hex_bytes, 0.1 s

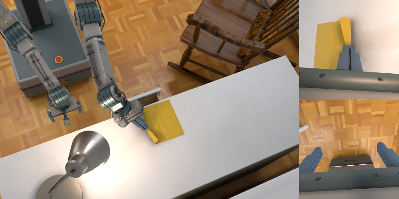R -237 1556 558, 0 100 0, -92 0 -39, 110. L 97 1344 444, 65 71 -27, -76 57 -32, 2. Camera 2216, 8 92 38, 100 -9 0

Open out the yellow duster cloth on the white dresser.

8008008008008008000007FD807804800800800F92
